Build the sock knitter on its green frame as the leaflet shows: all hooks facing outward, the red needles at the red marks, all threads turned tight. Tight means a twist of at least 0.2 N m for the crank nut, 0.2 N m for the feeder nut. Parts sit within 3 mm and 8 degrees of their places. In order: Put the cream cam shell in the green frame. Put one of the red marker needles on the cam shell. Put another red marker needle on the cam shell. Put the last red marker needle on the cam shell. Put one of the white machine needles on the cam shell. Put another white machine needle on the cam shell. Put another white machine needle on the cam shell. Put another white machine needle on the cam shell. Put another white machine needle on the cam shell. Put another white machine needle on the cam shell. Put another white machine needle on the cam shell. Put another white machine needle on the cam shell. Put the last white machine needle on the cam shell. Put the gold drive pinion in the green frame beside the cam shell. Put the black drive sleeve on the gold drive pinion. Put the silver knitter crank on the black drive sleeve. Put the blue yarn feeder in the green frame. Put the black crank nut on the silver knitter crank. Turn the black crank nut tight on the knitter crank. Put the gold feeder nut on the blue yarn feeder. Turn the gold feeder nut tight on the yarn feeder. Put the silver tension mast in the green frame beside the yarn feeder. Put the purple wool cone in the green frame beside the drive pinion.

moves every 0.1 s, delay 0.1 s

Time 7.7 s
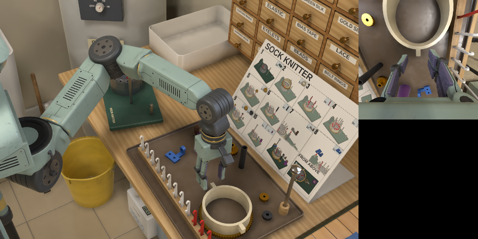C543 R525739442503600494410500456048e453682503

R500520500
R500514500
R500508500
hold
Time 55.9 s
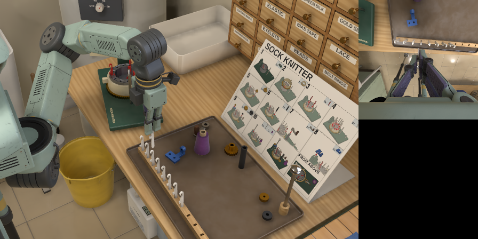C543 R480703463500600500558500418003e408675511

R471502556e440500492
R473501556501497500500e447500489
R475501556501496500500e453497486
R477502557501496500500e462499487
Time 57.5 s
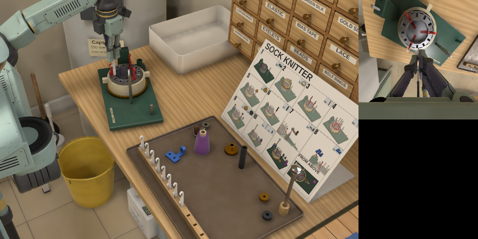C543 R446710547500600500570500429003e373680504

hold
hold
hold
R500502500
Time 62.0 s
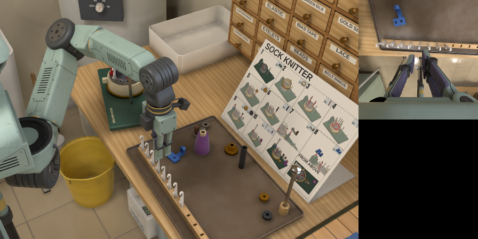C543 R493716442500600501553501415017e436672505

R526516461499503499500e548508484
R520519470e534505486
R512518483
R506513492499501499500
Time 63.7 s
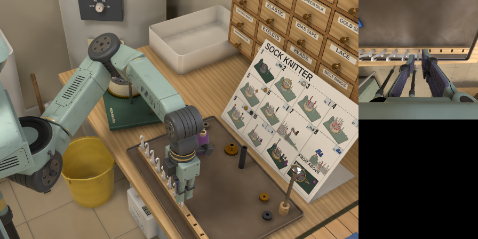C543 R504733426500600500550500413017e453678501

hold
R501500500500500500483
hold
R500500500
hold
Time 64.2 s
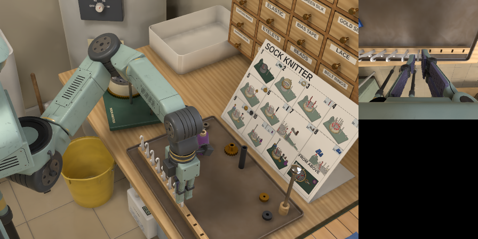C543 R504733426500600500550500413008e453678501

hold
hold
hold
hold
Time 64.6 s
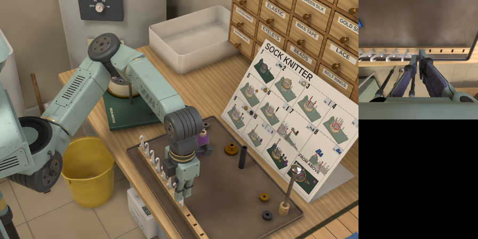C543 R504733426500600500550500413003e453678501

hold
hold
R500498500
R500491500e500492500
R500483500e500483500
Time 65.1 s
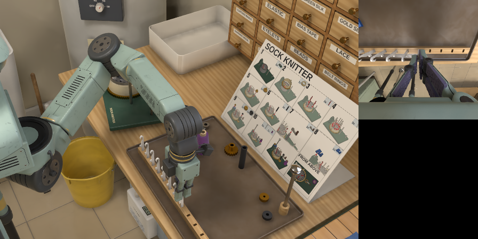C543 R504732426500600500550500413003e453676501

R500477500e500478500
R500477500e500478500
R500480500e500479500
R500487500e500484500
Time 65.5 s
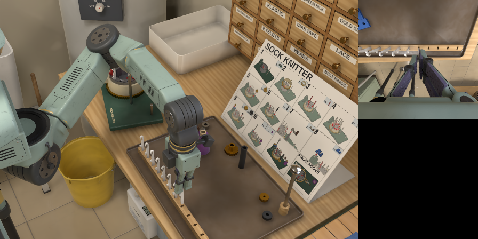C543 R504723426500600500550500413003e453667501

hold
hold
hold
hold
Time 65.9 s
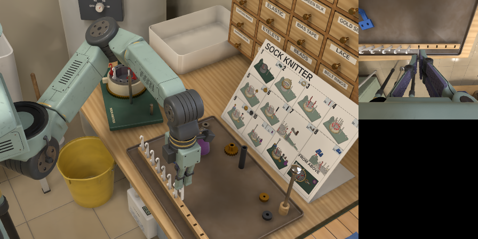C543 R504721426500600500550500413003e453665501

hold
R499491501
R498481503500499500500
R494469508500498500500
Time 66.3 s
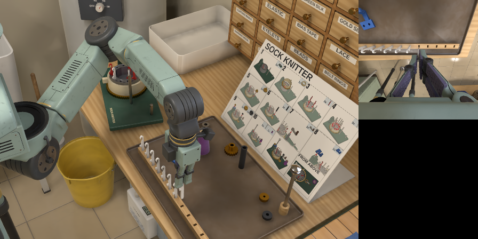C543 R504718427500600500550500413003e453665501

R491461515500497500500
R485458525500495500500
R479462533500493501500e466494512
R474471541500492501500e459501516
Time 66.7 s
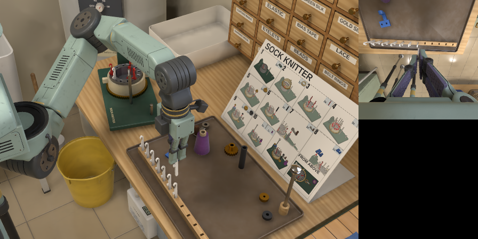C543 R497700437501600500556499417003e440659504

R471478546500491501500e453505517
R469485550501490501500e450509516
R469490552501489501500
R470493553500489501500e441504506
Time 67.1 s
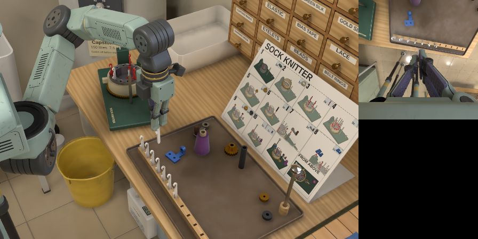C543 R484693457501600500568499427003e418663511

R470494554500490501500e440500500
R470494556501489501500e439496493
R473495556501489501500e447498491
R476495556501489501500e454492486
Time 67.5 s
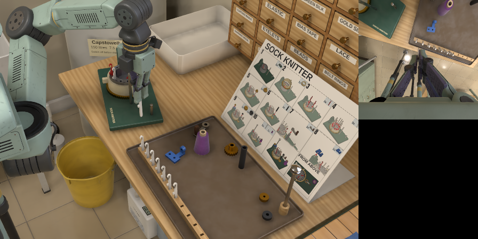C543 R472690480500600500578500438003e393663509

R477494559501489501500e459493486
R479494559501489500500
R481494560501489500500e479501493
R482496560501490500500e485500494
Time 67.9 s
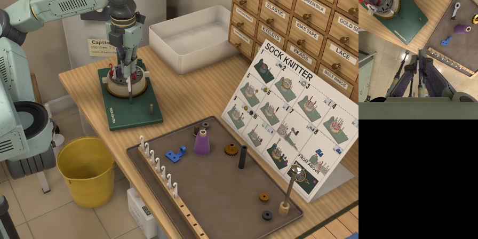C543 R463687505500600499587500451003e380662505

R483498560501490500500e490498495
R485505557501490500500e494498496
R486512555501490501500
R488522550501491501500
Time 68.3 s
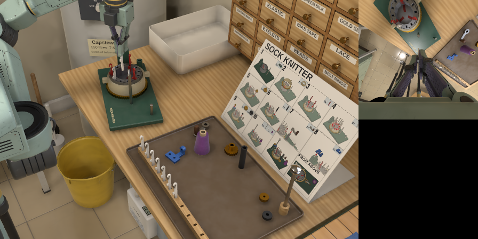C543 R455689530500600499594500465003e377662503

R490533543501492500500
R493542531502495500500
R496544519502497500500e491515502
R499537509501498500500e492504498
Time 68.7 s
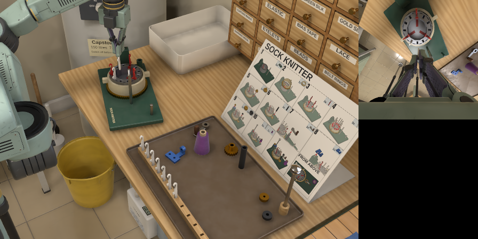C543 R452705544499600500596501473003e375669505

R500525503e495501498
R500512501
hold
R500500500
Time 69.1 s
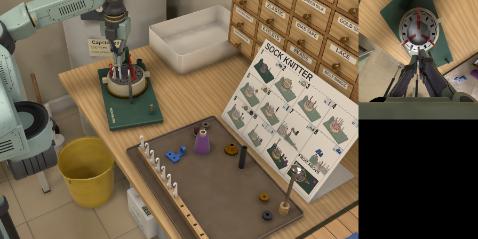C543 R452711545499600500596501474003e373670505

hold
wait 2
R500502500
R500504500
R500509500500500501500
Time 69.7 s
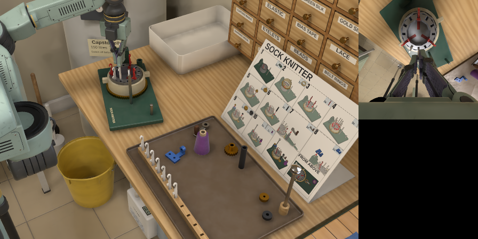C543 R452712545499600500596501474003e373670505

R500513500
R501518499
R500522500
R500517500
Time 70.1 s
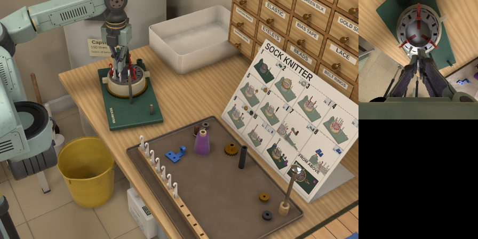C543 R452720544498600500596502474003e373673506

R500510500
R500504500
hold
hold
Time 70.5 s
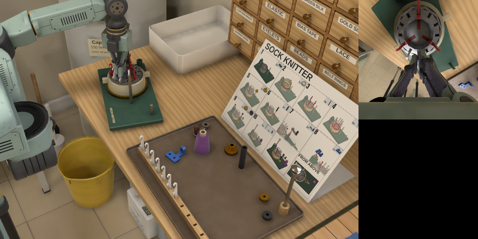C543 R452722544498600500596501474003e372674506

R500500500500500500510
R500500500500500500506
hold
hold
hold
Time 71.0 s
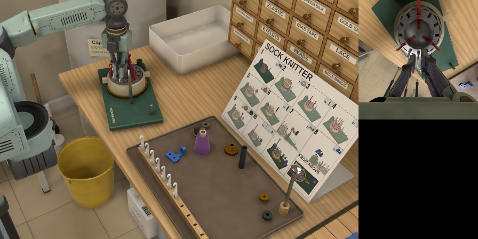C543 R452722544499600500596501474012e372674506

hold
R500491500
R501481499
R502467496500501500500
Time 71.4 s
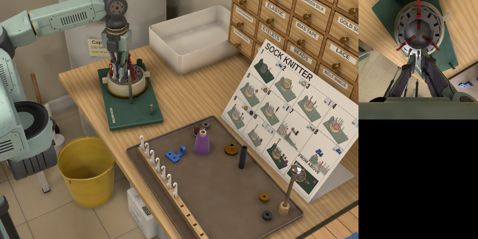C543 R452720545499600500596501474012e373672505

R504457490500502500500
R509456479500504500500
R514462468500506500505
R518476458500508500500
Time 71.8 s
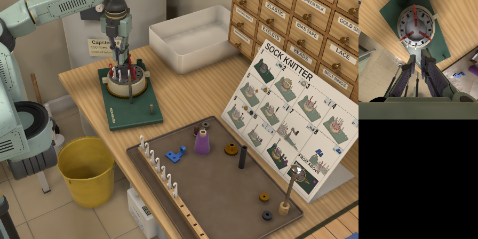C543 R455703538499600500595501469012e375663503

R521488451500510500500e508497502
R523498446499511500500e510503506
R523505444499511500500e513501506
R524511443499512500500
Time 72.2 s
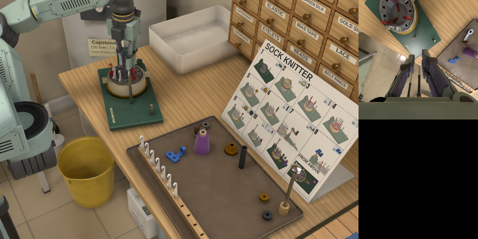C543 R464698517499600501590501456017e379662504

R524513444499512500500e520501508
R524514445499511500500e525505511
R524515445499511500500e529504511
R524515444499511499500
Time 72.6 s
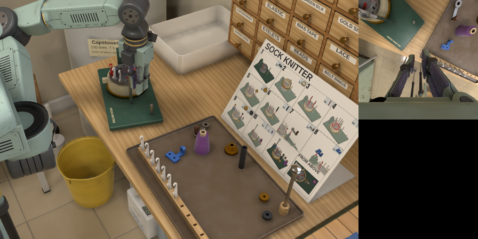C543 R474703493499600501581502441017e390662508

R523515445499511499500
R523515444498511499500
R524515444498511500500e552508508
R524514444499511500500e559511506
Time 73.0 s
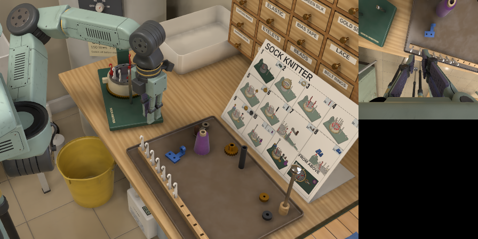C543 R484710469500600501570501429017e408661510

R524515445499511499500e557504498
R523515445499511499500e560509495
R522516448499511499500e561514492
R519520458499509499500e548510490
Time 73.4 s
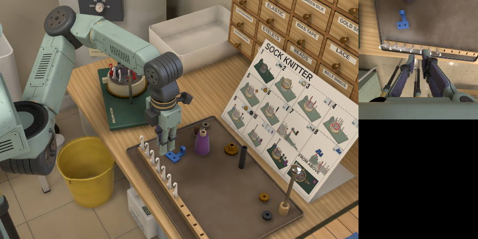C543 R494716446499600501557501418017e434665509

R514522467499507499500e536506489
R508519481
R504514492499502500500
R501508498
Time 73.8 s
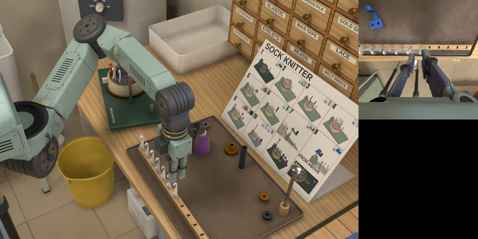C543 R499724434500600500550500414017e445667506

hold
hold
hold
R501504500
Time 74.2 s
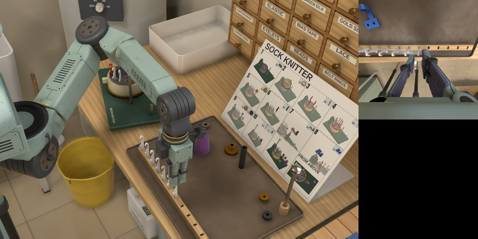C543 R499725434500600500550500413017e445668506

R501508500
R500513500
R500516500
R500514500500499500500
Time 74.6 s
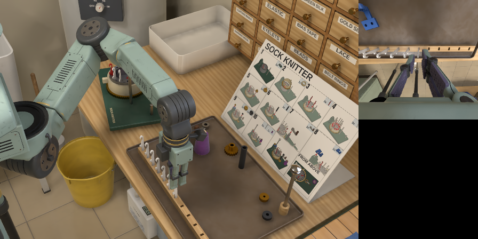C543 R500730434500600500550500413017e446669506

R500508500
R500504500
hold
hold
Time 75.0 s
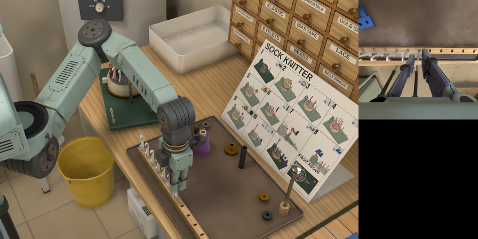C543 R500733433500600500551500414017e446670506

R500500500500500500483
hold
hold
hold
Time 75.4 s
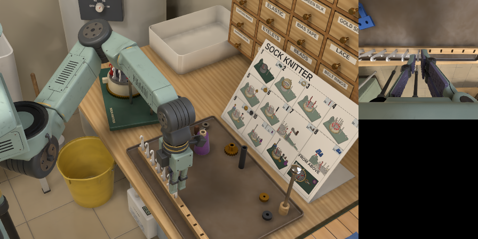C543 R500733433500600500551500414005e446670506

hold
hold
hold
hold
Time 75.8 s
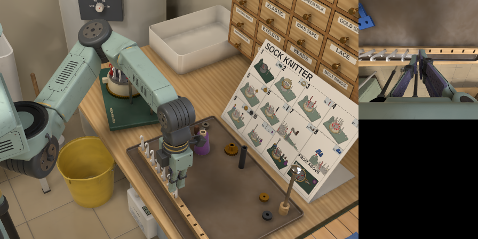C543 R500733433500600500551500414003e446670506

hold
hold
R500491500
R500480500
R499466502
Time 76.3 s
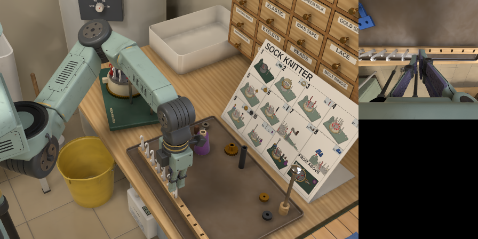C543 R500730433500600500551500414003e445668506

R497456505500501500500
R492451513500503500500e484488501
R486454522500505500500e476494506
R479462533500506501500e467500511
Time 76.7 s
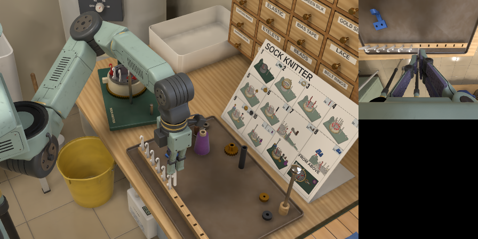C543 R498714436501600500549499413003e441664506

R474471541501508501500e461507514
R470480549501509501500e451510515
R468487552501510501500e443507511
R468492553501510501500e437502505
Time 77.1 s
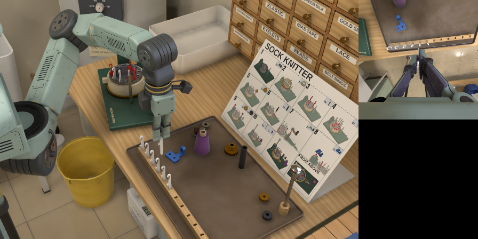C543 R486700455501600500537499407003e417667512

R468494553501510501500e435498498
R469495554500510501500e436495492
R470495554500510501500e442495488
R472495555501510501500e450496486
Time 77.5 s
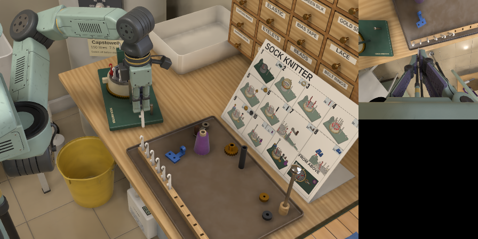C543 R473697478500600499523499403003e391666510

R473495557501511500500e457496485
R475495558501511500500e466498487
R477495558501510500500e473494486
R478496560501510501500e482497490
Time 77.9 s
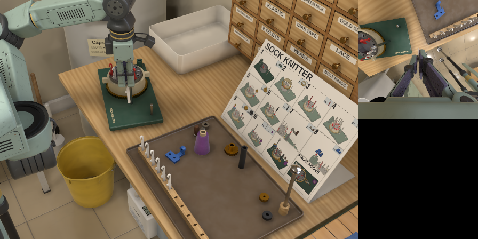C543 R461695502500600499507499400003e375665504

R480495559501510501500e489497493
R482496559501510500500e494496495
R483496560502510500500
R484499559502510500500
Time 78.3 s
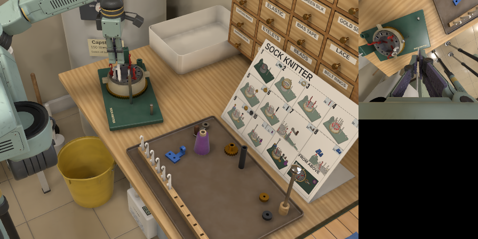C543 R453693527500600499492499400003e372664502

R485505557501510500500e506498502
R486514554501509500500e506497502
R487521548502508500500
R491532536502506500500
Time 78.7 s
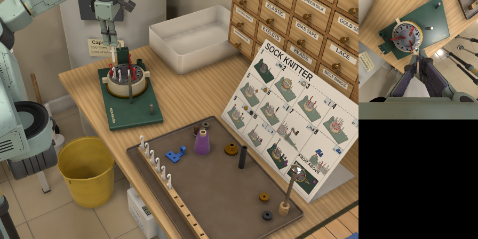C543 R446696551500600499479499402003e375666504

R494538524501504501500
R498533513
R500523505
R501512501
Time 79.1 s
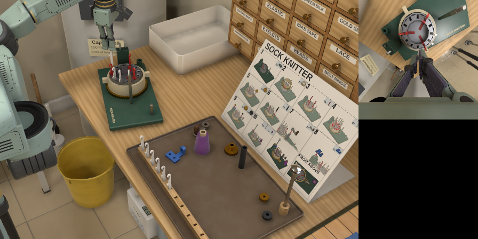C543 R443710560499600500474500404003e374673506

hold
hold
hold
R500501500
R499504500
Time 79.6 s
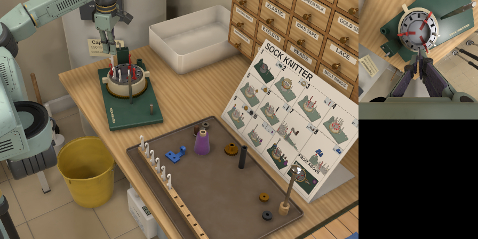C543 R443712560499600500474500404003e374673507

R499509499501500500500
R500513499
R500518500
R500522500
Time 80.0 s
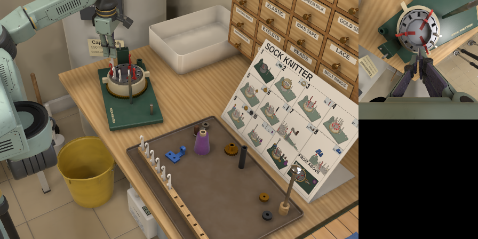C543 R443716559499600501474501404003e373675506

R500518500500500499500
R500509500
R500504500
hold
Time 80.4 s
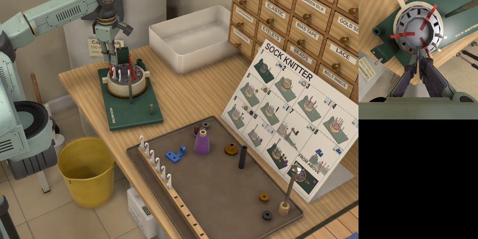C543 R443722560500600501474501404003e371679507

hold
R500500500500500500510
R500500500500500500506
hold
hold
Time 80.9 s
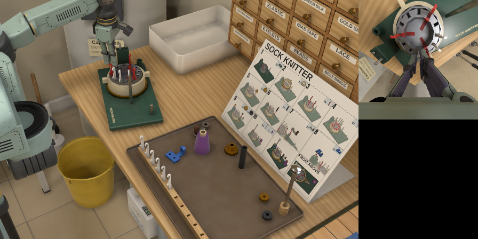C543 R443722559500600501474501404012e371679507

hold
hold
R500492500
R501483499
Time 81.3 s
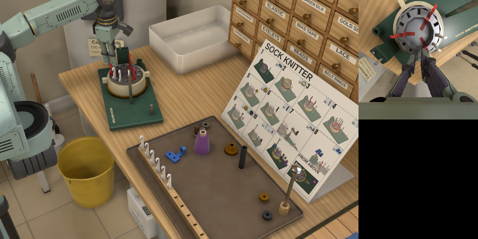C543 R443722559500600501474501404012e371678507

R503470493500499500500
R506463486500497500500
R511463475500495500500
R515470465499493501505
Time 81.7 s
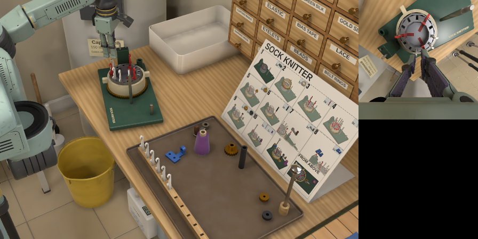C543 R445709555500600502477502403012e373670505

R519480456499492500500
R522489449500490500500
R522498447500490500500
R523502446499490500500
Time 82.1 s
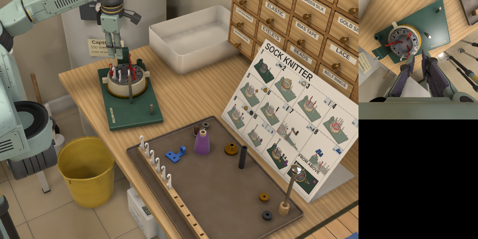C543 R454701536500600502489502401017e373664502

R525505444498489500500e507493500
R525505443499489500500e512501506
R525505444499489499500e515500507
R524506445499489499500e520502509
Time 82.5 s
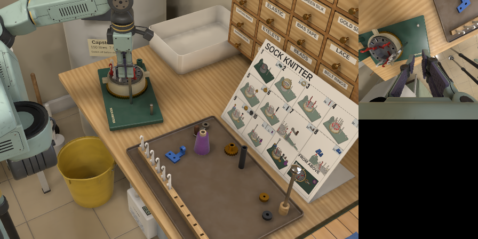C543 R464703512499600502505502400017e377662504

R524506445499490500500e525502511
R525506444498490500500
R524505445498489499500e533497508
R524505444499489499500e537497508
